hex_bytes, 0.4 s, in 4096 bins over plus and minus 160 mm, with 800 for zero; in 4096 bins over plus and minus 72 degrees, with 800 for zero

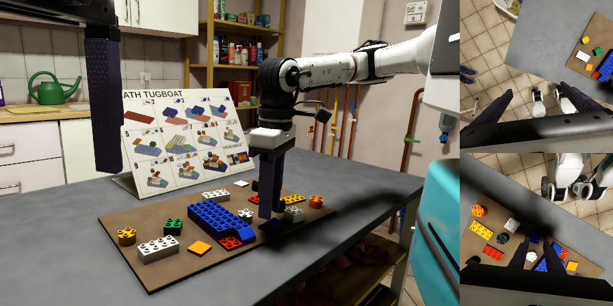R 87 260 548, 0 100 0, -48 0 -88, 37. L -135 83 205, 0 100 0, 32 0 95, 128. Base. Camera 318, 1 26 97, 100 -3 0

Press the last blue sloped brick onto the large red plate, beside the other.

81C7D08267FE7FD927B59800800800800800800000800800800
